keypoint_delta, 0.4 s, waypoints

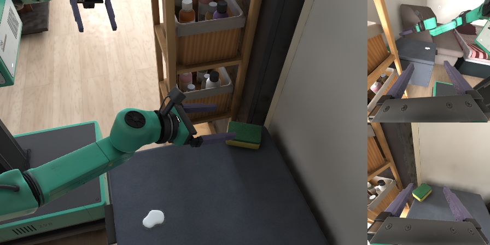R 87 555 453, 83 38 40, 42 3 -91, 80. L -240 494 745, 31 34 -89, -89 -21 -39, 80. Camera 1243, 0 78 63, 100 0 0

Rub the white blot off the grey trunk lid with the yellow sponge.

R540555617552529411463528392 L500500500500500501501500501
